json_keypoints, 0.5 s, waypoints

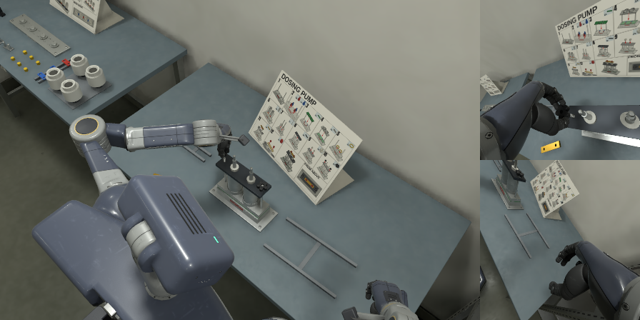R 375 -299 1114, -1 0 -100, 87 50 -1, 43, tips 15 18 124, 23 76 125, 7 76 125, -10 40 66, -21 39 60. L 503 323 1099, 1 0 -100, -87 -50 -1, 23, tips 16 -28 125, 24 -66 125, 6 -65 125, -10 -43 56, -22 -41 51. Base. Camera -71 -271 2123, 45 41 -79, 67 -74 0
{"right": {"points": [376.0, -298.9, 1234.4, 348.0, -314.8, 1114.5, 402.7, -283.3, 1114.2], "thumb": [15.3, 17.9, 124.0], "index": [23.5, 75.9, 125.2], "middle": [6.6, 76.1, 125.4], "ring": [-9.9, 40.0, 66.0], "little": [-21.4, 38.9, 59.8]}, "left": {"points": [501.9, 323.1, 1219.4, 484.6, 311.9, 1099.2, 521.5, 333.3, 1099.5], "thumb": [15.8, -27.9, 124.6], "index": [24.1, -66.2, 125.1], "middle": [6.0, -64.8, 125.3], "ring": [-10.1, -43.4, 55.6], "little": [-21.9, -41.5, 50.6]}, "base": [0.0, 0.0, 0.000]}

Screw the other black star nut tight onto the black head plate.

{"right": {"points": [376.1, -299.0, 1234.4, 347.9, -314.8, 1114.5, 402.8, -283.2, 1114.2], "thumb": [15.5, 17.6, 124.0], "index": [23.5, 76.1, 125.2], "middle": [6.6, 75.9, 125.7], "little": [-21.2, 38.9, 59.9]}, "left": {"points": [501.1, 323.3, 1191.7, 490.6, 316.1, 1071.6, 514.2, 329.8, 1071.8], "thumb": [17.0, -38.9, 122.1], "index": [22.8, -59.3, 123.1], "middle": [6.0, -61.0, 124.1], "ring": [-10.4, -43.0, 55.7], "little": [-21.4, -41.2, 50.8]}, "base": [0.0, 0.2, 0.000]}
